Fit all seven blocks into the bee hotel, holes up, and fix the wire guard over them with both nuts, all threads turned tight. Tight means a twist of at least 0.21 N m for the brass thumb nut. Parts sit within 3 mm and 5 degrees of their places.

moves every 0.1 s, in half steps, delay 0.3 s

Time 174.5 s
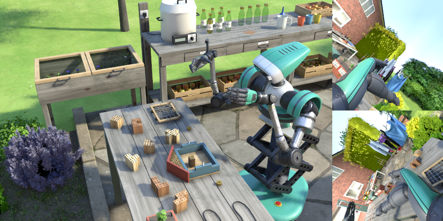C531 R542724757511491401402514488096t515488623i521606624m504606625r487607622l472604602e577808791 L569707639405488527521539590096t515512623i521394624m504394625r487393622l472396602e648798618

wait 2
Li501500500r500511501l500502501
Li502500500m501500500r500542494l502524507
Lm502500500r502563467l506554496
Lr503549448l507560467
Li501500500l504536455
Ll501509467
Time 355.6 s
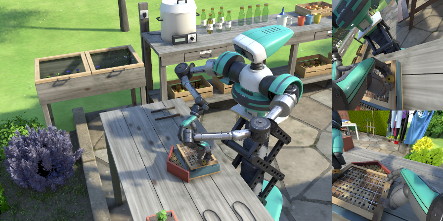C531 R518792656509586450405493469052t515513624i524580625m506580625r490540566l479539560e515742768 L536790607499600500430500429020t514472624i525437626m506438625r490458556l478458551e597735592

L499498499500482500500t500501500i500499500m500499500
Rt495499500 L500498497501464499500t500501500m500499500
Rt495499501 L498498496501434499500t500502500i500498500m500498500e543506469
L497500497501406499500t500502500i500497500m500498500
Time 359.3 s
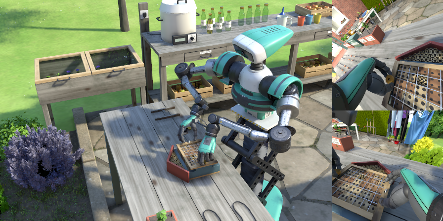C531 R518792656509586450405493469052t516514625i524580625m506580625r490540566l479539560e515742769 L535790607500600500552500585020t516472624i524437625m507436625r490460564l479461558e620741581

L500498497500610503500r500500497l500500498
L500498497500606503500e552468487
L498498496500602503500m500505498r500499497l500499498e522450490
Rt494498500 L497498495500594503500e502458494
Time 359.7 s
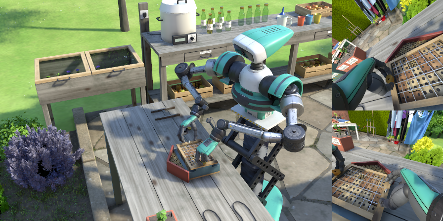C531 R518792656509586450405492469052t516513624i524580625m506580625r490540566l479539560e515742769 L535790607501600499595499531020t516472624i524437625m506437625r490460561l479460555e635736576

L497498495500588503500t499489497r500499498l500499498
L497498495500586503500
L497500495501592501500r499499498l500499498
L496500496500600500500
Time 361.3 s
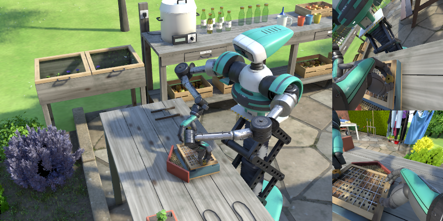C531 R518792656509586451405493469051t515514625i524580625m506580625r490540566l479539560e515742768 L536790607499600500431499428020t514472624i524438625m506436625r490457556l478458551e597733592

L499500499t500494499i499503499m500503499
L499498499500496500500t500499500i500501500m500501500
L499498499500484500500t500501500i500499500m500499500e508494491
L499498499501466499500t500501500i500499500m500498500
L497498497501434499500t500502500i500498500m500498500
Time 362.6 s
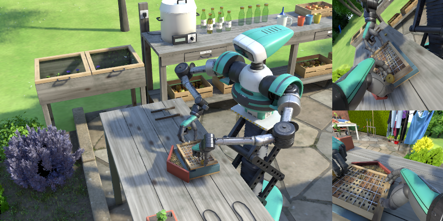C531 R518792656509586450405493469052t515513624i524580625m506580625r490540566l479539560e515742769 L535790606501600499545499411033t515477624i523428626m506430625r490459561l478460555e625733577

L500500500501410501500
L500500503503414500500l500500502e521492497
L500502503501414499500
L497502500501412499500
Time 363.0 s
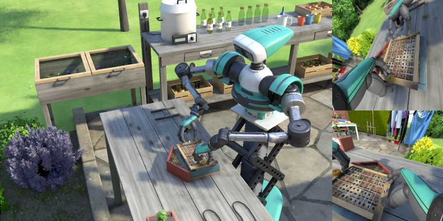C531 R518792656509586451405493469051t515514625i524580625m506580625r490540566l479539560e515742769 L535790606500600499592499461033t515477624i523429625m506430625r490460566l479460558e636728575

Rt495498499 L496502499500404500500
L497502497500394500500l501501501
L499502499499390499500e424518516
L499502499500388497500
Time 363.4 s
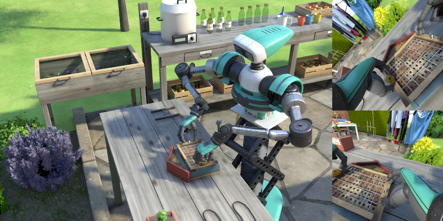C531 R518792656509586451405493469051t515514625i524580625m506580625r490540566l479539560e515742769 L535790607501600500597499524033t515477624i523429625m506430625r490460566l478460559e635730575

L499500499500408497500
L499502499500436497500
L499502499499464499500
L500502500
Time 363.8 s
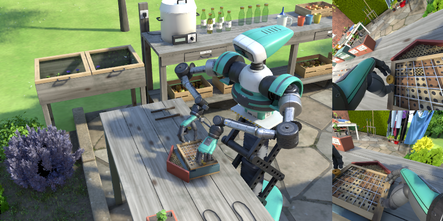C531 R518792656509586451405493469052t516513624i524580625m506580625r490540566l479539560e515742768 L535789606499600501555500583033t515477624i523429625m506430625r490460566l479461560e620734579

hold
L501500499500500497500
hold
L499502499t500499500i500501500m500501500
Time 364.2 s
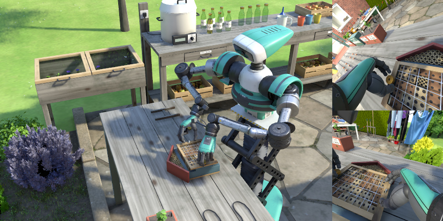C531 R518792656509586451405492469052t516513624i524580625m506580625r490540566l479539560e515742768 L535789606499600500541500591033t515477624i523429625m506430625r490460566l479461560e616736581

Lt500495500i500505500m500505500
L499504499t500495500
Lt500495500i500505500m500505500
Rt494499500 Lt500501500i500505500m500505500
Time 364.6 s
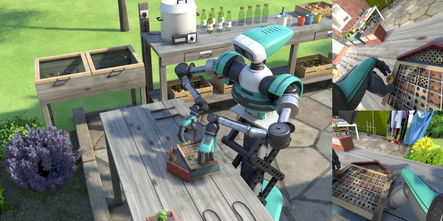C531 R518792656509586451405493469052t516513624i524580625m506580625r490540566l479539560e515742768 L535789606500600500541500591029t515475624i523431625m506431626r490460566l479461560e616736581

Rt494499501 L500502497t500501500i500505500m500505500
Lt500498500i500501500m500501500
L500502500500512500500t501492498i500501499m500501499r500500499l500500499e511492494
L500502500500528500500t501487497i499503499m500502498r500500497l500500498
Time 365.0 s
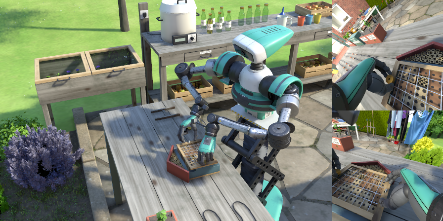C531 R518792656509586450405492469052t515513624i524580625m506580625r490540566l479539560e515742768 L535790606500600500541500591023t515475625i524436626m506437626r490460566l479461560e616736581

L499500499500558500500t501487496i499506498m500505497l501500497
L499500499500586500500t500489497m500505498r500500497
L499500499501606501500t500489497i499507498r500500497l501499497e582474476
Rt495498499 L499498499501612501500r500500497
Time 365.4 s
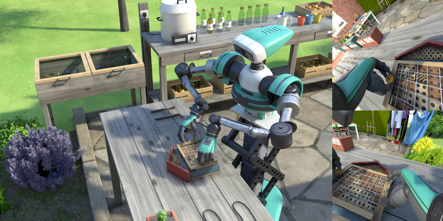C531 R518792656509586450405493469051t516514625i524580625m506580625r490540566l479539560e515742769 L536790606501600500559500581020t516472624i524436625m506437625r490460564l479461558e621734579

L499498499500606503500r500500497l500500498
L499498499500596503500r500500497l500500498e534466492
L500498497500590503500e510452495
L498498496501584501500r500499498l500499498
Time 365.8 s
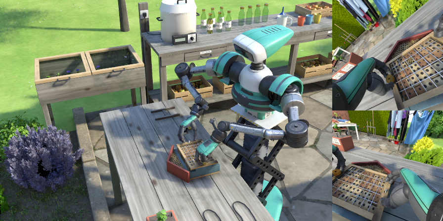C531 R518792656509586451405493469052t515513624i524580625m506580625r490540566l479539560e515742769 L535790607501600499598499518020t516471624i524436625m506437625r490460560l479460555e635730575

L497498495501580501500
L497498495500582500500
L498498496499588501500t498490498r499499499l500499499
L500500497500596500500e444520512
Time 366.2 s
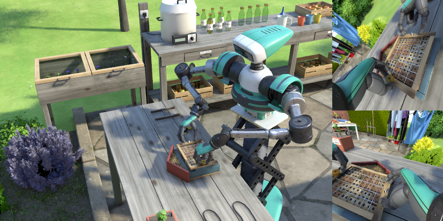C531 R518792656509586450405493469052t516513624i524580625m506580625r490540566l479539560e515742768 L536790607501600499590499457020t516471624i524435625m506437625r490460558l479460552e635725575

L499500499500604500500
L499500499500610500500i499509498m500506498r500498499
L500500500501612499500e400510537
L501502499500614497500
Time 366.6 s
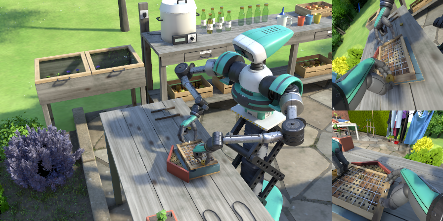C531 R518792656509586450405492469052t516513624i524580625m506580625r490540566l479539560e515742768 L536790607500600499544499410019t516470624i524434626m506437625r490459557l478459551e624729577

Rt494499500 L501502499499614499500
L501502499499606499500e417494552
L501500499499580499500
L500500497499552499500
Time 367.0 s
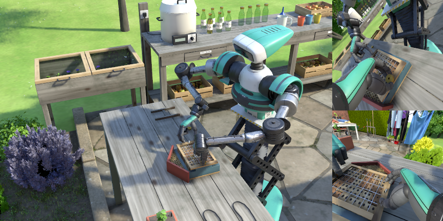C531 R518792656509586450405493469052t516513624i524580625m506580625r490540566l479539560e515742768 L536790607499600500465500406019t514471624i524436626m506436626r490457556l478459551e605731586

L500500497499524499500t502489497i499506498
L500500497499508499500
hold
hold
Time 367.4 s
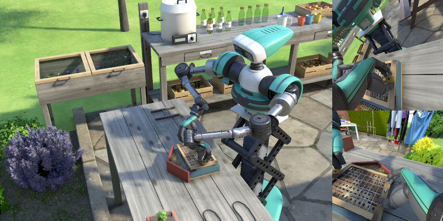C531 R518792656509586450405493469052t516513624i524580625m506580625r490540566l479539560e515742768 L536790607500600500430500428019t513471624i524436626m506437625r490457556l478459551e596730592

L500500497500498500500t502493498i499504498m500504498
L499498499500494500500t501498500i500501500m500501500
L499498499500482500500t500501500i500499500m500499500
L499498499500464500500t500501500i500499500m500499500
L499498499501432501500t500502500i500498500m500498500e547500464
